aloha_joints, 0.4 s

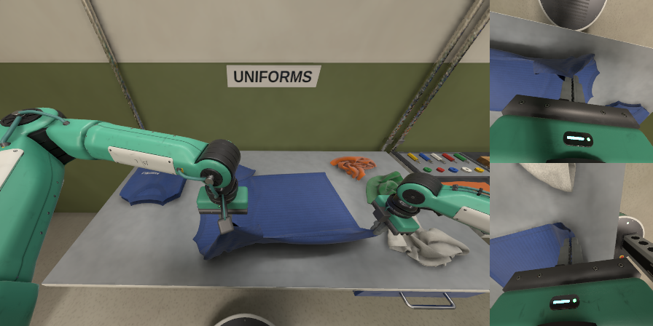R joints 67 87 -80 123 82 -80 -53, 416 -447 906, 0 0 -100, -100 0 0, 3. L joints 100 27 -92 130 -81 87 -78, 373 48 1030, -1 1 -100, 0 100 1, 2. Torso joints 636. Base. Head 0 40. Camera 139 -2 1437, 77 0 -64, 0 -100 0
[1.746, 0.472, -1.602, 2.263, -1.412, 1.512, -1.359, 0.02, 1.175, 1.514, -1.399, 2.146, 1.429, -1.397, -0.929, 0.03, 0.636, 0.000, 0.000, 0.000, 0.001, 0.697]

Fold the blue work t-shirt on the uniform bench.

[1.739, 0.478, -1.624, 2.127, -1.427, 1.518, -1.500, 0.00, 1.189, 1.434, -1.384, 2.050, 1.468, -1.474, -0.955, 0.02, 0.635, 0.000, 0.000, 0.000, 0.000, 0.697]
